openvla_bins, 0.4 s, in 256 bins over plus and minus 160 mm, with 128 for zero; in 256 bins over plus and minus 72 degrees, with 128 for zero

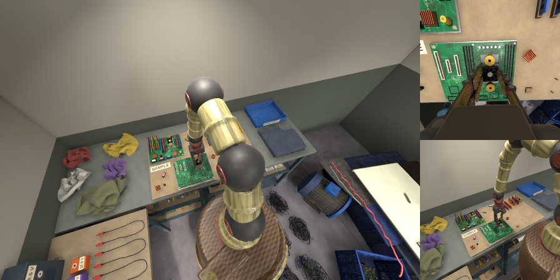R -82 142 1079, 0 59 81, 95 -26 19, 38. Base. Camera 1044, 0 -59 -81

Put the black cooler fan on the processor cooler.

128 128 127 128 128 128 94 128 128 128
